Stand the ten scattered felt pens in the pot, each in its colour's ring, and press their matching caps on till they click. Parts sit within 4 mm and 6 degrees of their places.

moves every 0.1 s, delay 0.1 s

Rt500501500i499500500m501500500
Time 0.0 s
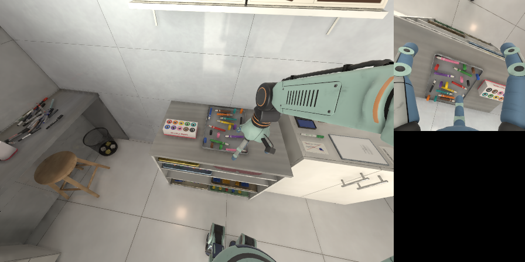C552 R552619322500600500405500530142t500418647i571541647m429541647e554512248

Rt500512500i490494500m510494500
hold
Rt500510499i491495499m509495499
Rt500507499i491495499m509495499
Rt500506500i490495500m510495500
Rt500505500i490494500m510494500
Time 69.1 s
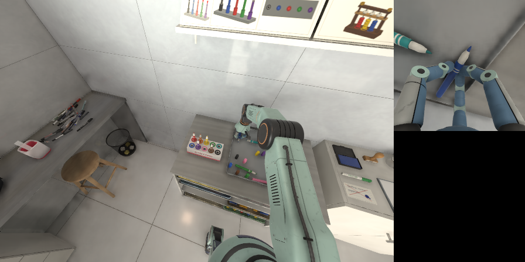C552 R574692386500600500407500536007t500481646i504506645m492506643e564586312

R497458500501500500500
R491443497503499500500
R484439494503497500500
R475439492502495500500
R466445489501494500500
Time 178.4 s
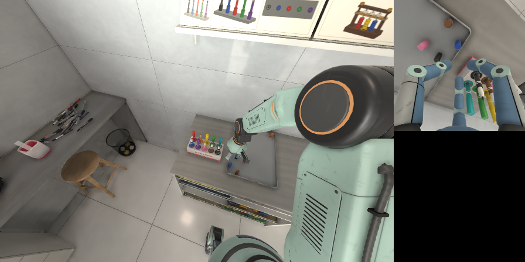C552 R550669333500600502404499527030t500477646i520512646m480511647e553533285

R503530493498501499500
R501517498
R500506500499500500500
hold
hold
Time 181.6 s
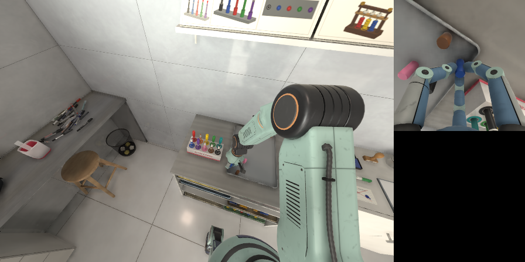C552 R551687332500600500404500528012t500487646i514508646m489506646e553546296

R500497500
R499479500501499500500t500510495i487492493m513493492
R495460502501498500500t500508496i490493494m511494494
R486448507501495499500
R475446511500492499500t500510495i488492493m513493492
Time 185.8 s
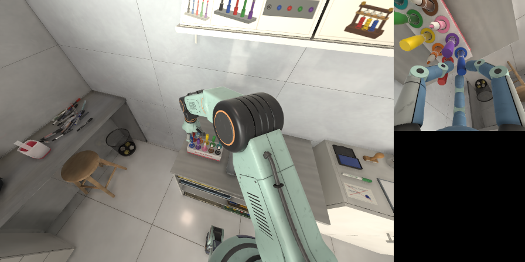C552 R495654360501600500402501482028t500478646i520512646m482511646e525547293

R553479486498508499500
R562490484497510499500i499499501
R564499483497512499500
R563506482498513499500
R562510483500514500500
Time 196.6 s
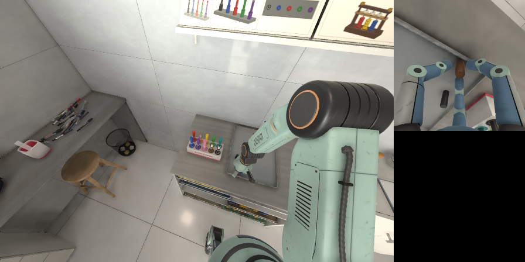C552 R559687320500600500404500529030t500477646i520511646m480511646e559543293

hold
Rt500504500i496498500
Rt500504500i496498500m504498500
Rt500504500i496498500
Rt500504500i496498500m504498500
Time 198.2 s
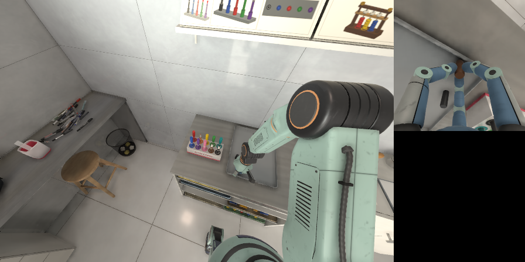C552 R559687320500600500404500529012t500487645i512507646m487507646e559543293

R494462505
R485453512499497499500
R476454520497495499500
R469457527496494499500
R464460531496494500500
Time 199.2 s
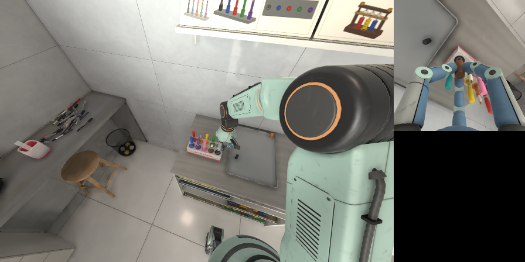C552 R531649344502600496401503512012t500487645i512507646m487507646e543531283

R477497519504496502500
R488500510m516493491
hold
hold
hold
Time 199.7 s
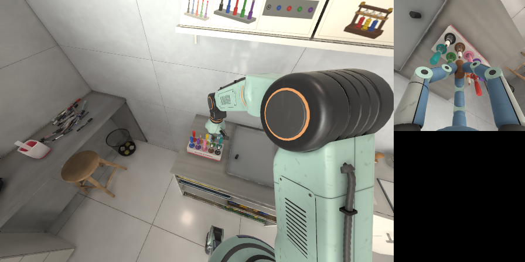C552 R522647351501600500400501508012t500487645i512507646m487507646e540533284

hold
R500511500499499500500
R500521501
R500523501499500500500
R500519500
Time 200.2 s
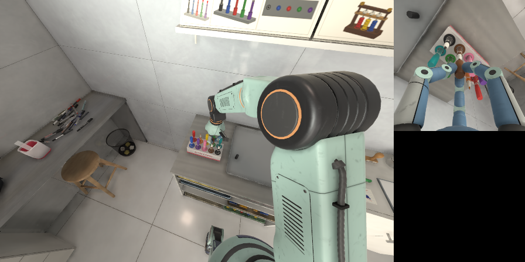C552 R522653351501600499400501507012t500487645i512507646m488507646e539537288

R500516500
R501515499
R500512500
R500509500
R500506500
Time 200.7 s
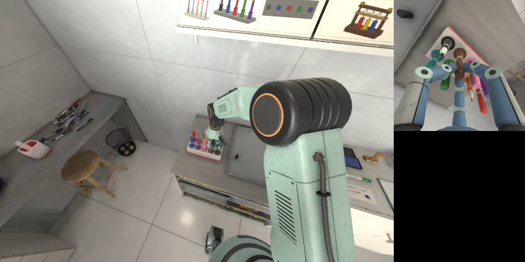C552 R522661351501600499400501507012t500487645i512507646m488507646e539540291

R500505500
R500505500
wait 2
R500503500t500505497i492496496m508496496
R500502500t500500501i499500500m501500500
R500501500t500498500i502501500m498501500
R500500500t500496500i503502500m497502500
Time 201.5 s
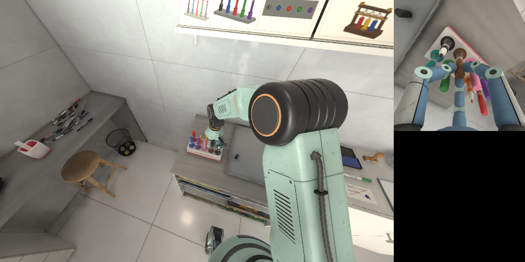C552 R522661352501600499400501507015t500485646i514507646m487508646e539540291

hold
Rm498501500
Rt500498500i502501500
Rt500498501i502501501m498501501
R501496500t500496501i504502501m496502501
R506480499503502501500t500496501
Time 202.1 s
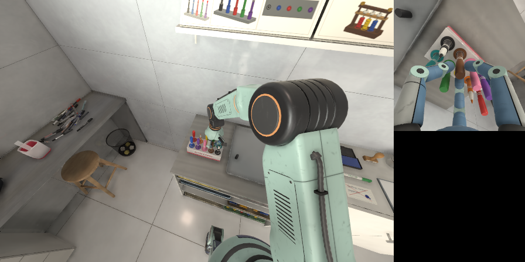C552 R522661351501600499400501507024t500480646i518510646m483510646e539540290

R514466497505504502500i502502500
R535476494505509502500
R554499492504514501500
R560519493502517500500
R557532493499516500500
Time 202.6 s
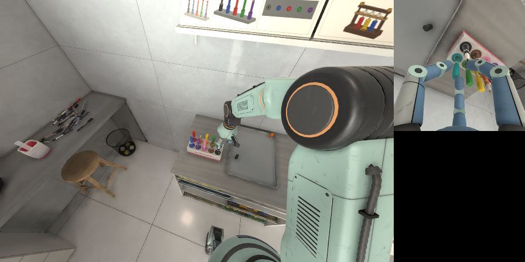C552 R543655349499600507404497527029t500477647i519511647m480511647e550532284

R550540493498513500500
R543542494497512499500
R530538496496508499500
R518532498496504499500
R508518499498502499500
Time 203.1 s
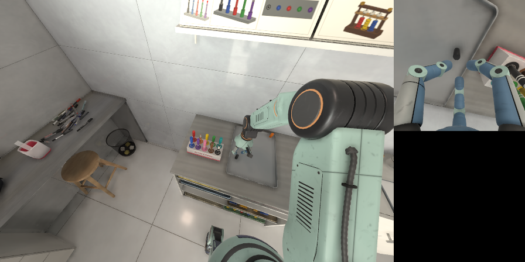C552 R563675346500600501410500544029t500477647i520511647m480511647e559544294

hold
R500500500
hold
R500502500
R499509499
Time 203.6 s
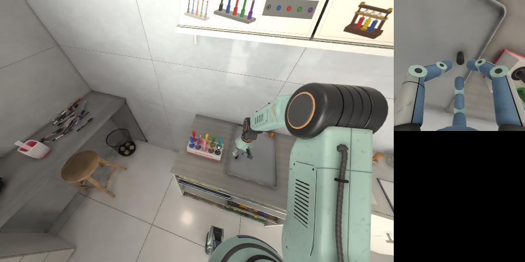C552 R564677346500600500410500544029t500477647i520511647m480511647e560545295

R499517498
R499521499
R500520500
R500514500
R500508499
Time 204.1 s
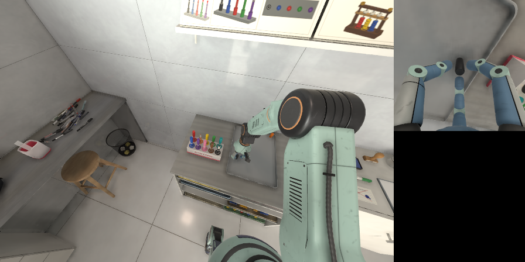C552 R563687345500600500410500544029t500477647i520511647m480511647e560551299

hold
R500501500
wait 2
Rt500505500i496497500m504498500
hold
Rt500505500i496497500m504497500
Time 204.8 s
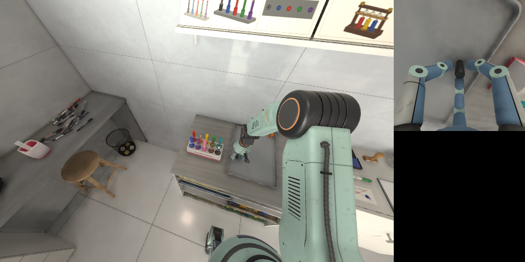C552 R563688345500600500410500544023t500481647i517510647m483510647e560552300

Rt500505500i496498500m504497500
Rt500505500i496498500m504497500
Rt500505500i495498500m505498500
Rt500501500i498499500m501500500
Rt500505497i494496496m507496496
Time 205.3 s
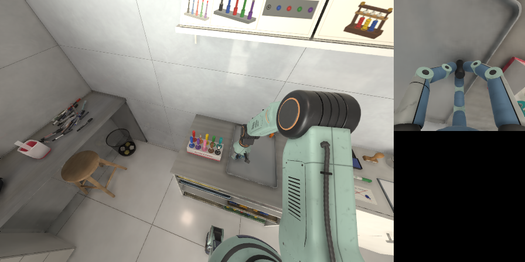C552 R563687345500600500410500544015t500486647i514508647m486508648e560552300

Rt500509495i488493492m513493492
Rt500513493i483490489m517490489
Ri484491491
Rm516491491
Rm516492491
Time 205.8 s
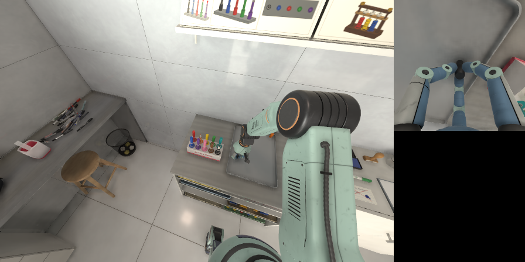C552 R563688345500600500410500544012t500487646i513507646m487507646e560552300

hold
hold
R497482501499499500500
R492464501499498500500
R481454502498495500500
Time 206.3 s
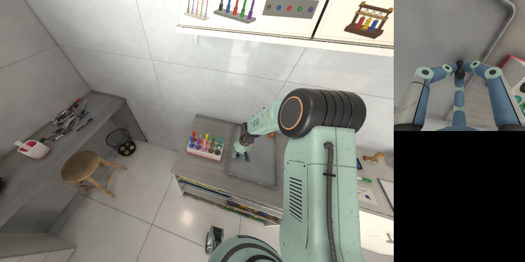C552 R562680346500600500410501543012t500487646i513507646m487507646e559546296

R472454502496492499500
R466455503496491499500
R462456504497491499500
R461459503500491499500
R461464503502491500500
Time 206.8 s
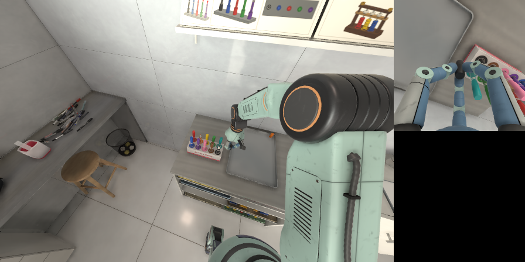C552 R543655347503600496404504528012t500487646i513507646m487507646e549534286

R467475502502493501500
R474484503502494501500
R486493502
hold
R500500500500500501500
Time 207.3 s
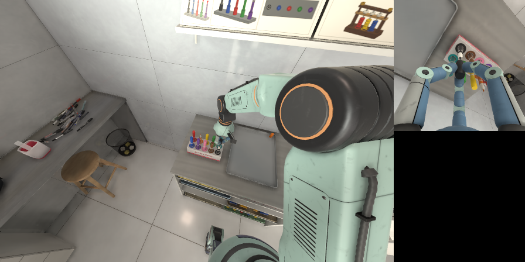C552 R532648348503600499402503520012t500487646i513507646m487507646e544531283

hold
hold
R500511500
R500520501500500501500
R500523501
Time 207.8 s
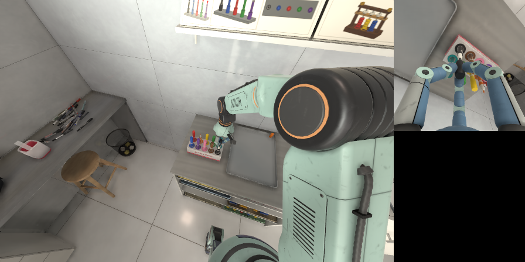C552 R532652348501600499402502520012t500487646i513507646m487507646e544533285

R500519500
R501517499
R500514500
R500512500
R500509500
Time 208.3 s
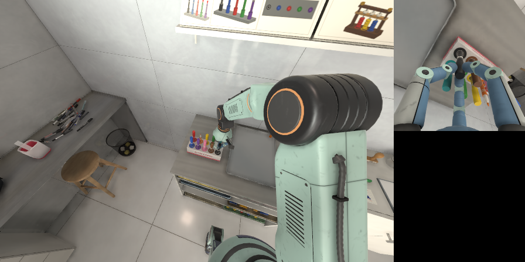C552 R532661348501600499402501519012t500487646i513507646m487507646e543537289

R500506500
R500506500
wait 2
R500503499t500508496i488494494m512493494
R500502499t500503499i496498498m504498498
R500501500t500499500i501500500m499501500
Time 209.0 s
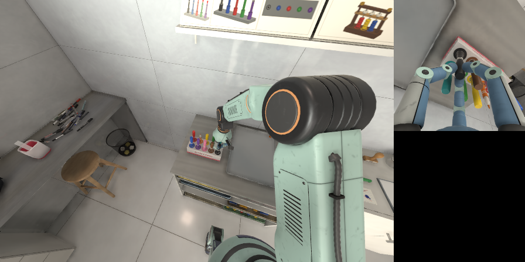C552 R532661348501600499402501519013t500487646i513507646m487507646e543537289

R500500500t500497500i503501500m498502500
Rt500495500i504502500m496502500
hold
Rt500497500m498501500
Rt500498500i501501500m499501500
R502498501500501500500t500496500i503502500m497502500
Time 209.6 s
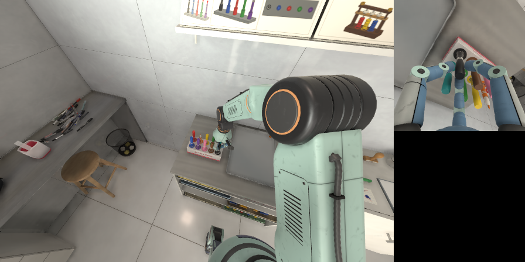C552 R532661348501600499402501519023t500481646i517509646m483509646e543537289

R511486504500506500500
R523475509500511500500
R541479516499517500500
R555492521498522500500i499500500
R561501524498523500500
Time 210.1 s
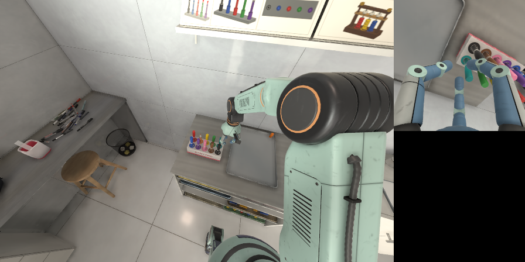C552 R549654355500600497410502543030t500478646i520511646m480511646e552537289

R562505525499522500500
R563508524500521500500
R561510523500520500500
R561511523501519500500
R560513523503517499500
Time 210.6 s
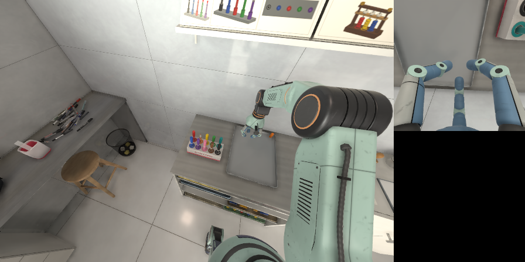C552 R582658367498600496433501574029t500478646i520511646m480511646e568550297

R560514523504515499500
R560515523504514498500
R558517523505512497500
R557519522507510497500
R555522521508508496500
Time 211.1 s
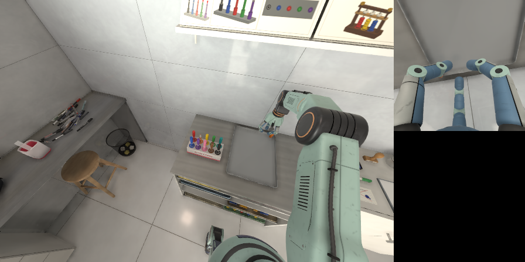C552 R615666380501600505454496588029t500478646i520511646m480511646e584571303

R552524520508506495500
R539524516507504496500
R526522511505502497500
R512513506503501498500
hold
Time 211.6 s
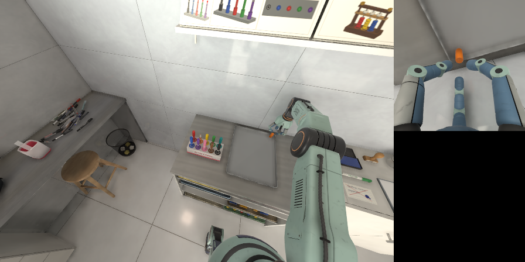C552 R634677387506599514460490591029t500478646i520511646m480511646e592592304

hold
hold
hold
R498510500
R497519500500499500500
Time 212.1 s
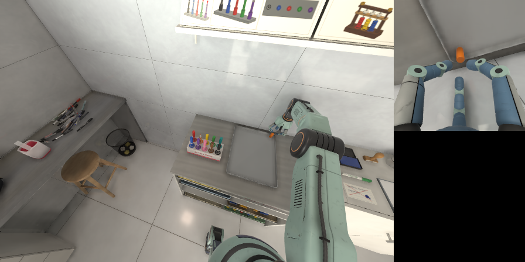C552 R633679387507599514460490591029t500478646i520511646m480511646e592592304

R498522500
R499519501
R500514500
R500508500
R500503500
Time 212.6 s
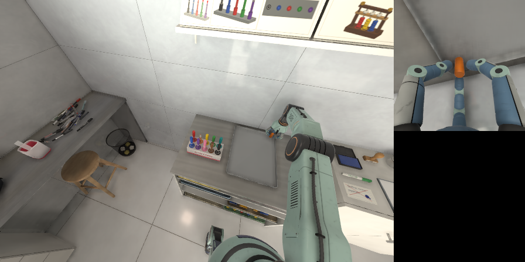C552 R633687387507599514459490591029t500478646i520511646m480511646e592599304

hold
hold
Rt500504500i496498500m503498500
hold
Ri496498500m503498500
Rt500504500i496498500m504498500
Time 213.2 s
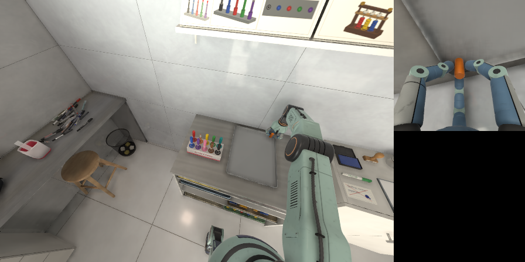C552 R633688388507599514459490591022t500481646i517509647m483510646e592600304

Ri496498500
Rt500504500i496498500m504498500
Rt500504501i495497500m504498501
Rt500499500i499500499m504498500
Rt500502499i495497498m504498498
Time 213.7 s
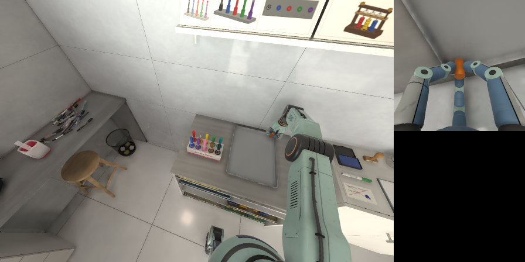C552 R633688388507599514459490591015t500485647i513508647m486508647e592600304

R500501500t500508496i489494494m509495494
Rt500512494i485491491m513493491
Rt500509495i489494493m510495494
Rt500508496
Ri489494494
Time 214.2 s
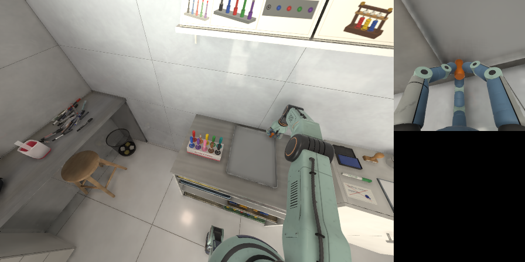C552 R633688387507599514459490591013t500486646i512507646m487507646e592600304

hold
hold
R491484499
R480470497498501501500
R463465495496500501500t500508496i489493494m510494495
R449472493495499502500t500509496i488492493m511493494
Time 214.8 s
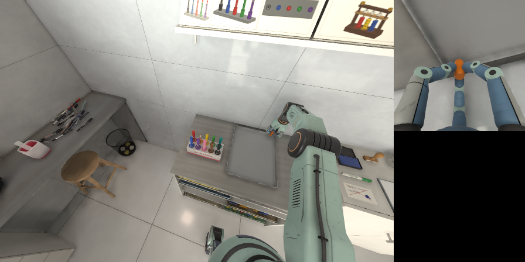C552 R627680387506599513460491591013t500486646i512507646m487507646e588585305

R443474492495498502500t500510495i486491492m512493493
R441476491495497502500t500511494i485491491m514492492
R441479491495497502500
R440479491496497501500
R440480491497496501500
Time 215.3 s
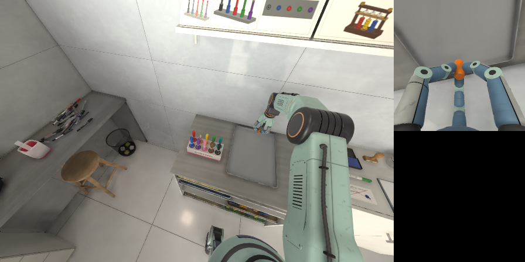C552 R595667382503600505456497590012t500486645i512507646m487507645e572563304

R440481491498495501500
R439481491499495501500
R439482491499495501500
R439483490499494500500
R439484490500494500500
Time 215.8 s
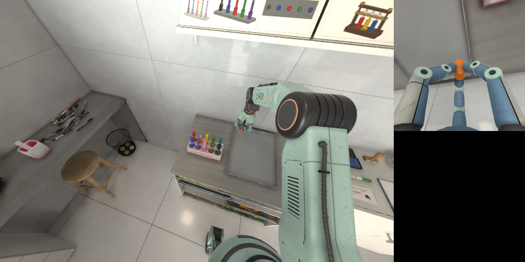C552 R563656377503600503448499585012t500486645i512507646m487507645e556550299

R440484491501494501500
R440485491501494501500
R440487491501494501500
R439488491502494501500
R439491490502495501500
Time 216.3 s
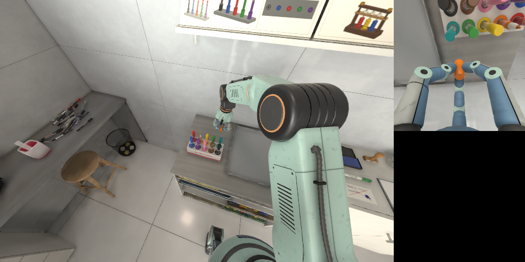C552 R529648372502600506438497579012t500486645i512507646m487507645e540543293

R444495491502495501500
R456502493
R470507495
R484506498
hold
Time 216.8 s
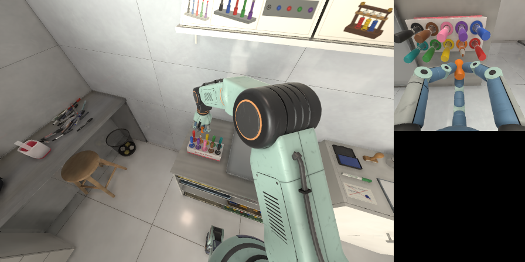C552 R506648368501600508434494575012t500486645i512507646m487507645e531543292

hold
hold
hold
R501509501501499501500
R501517502
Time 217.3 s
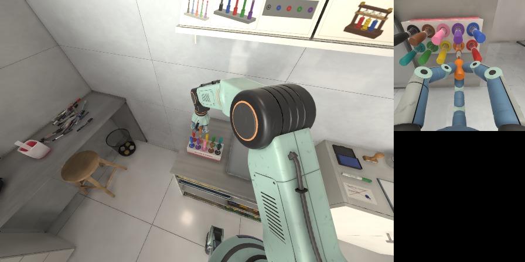C552 R505649368500600508434494575012t500486645i512507646m487507645e531544292

R501520501
R500518501501500500500
R500517500
R500515500
R500511500
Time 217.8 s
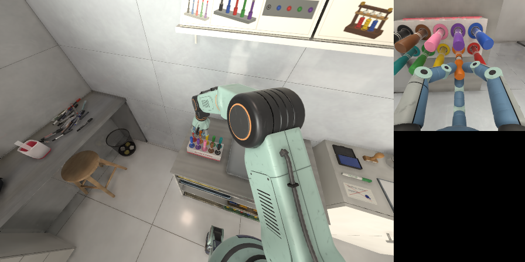C552 R505659368500600510434493575012t500486645i512507646m487507645e530548295

R500509500
R500506500
R500505500
hold
hold
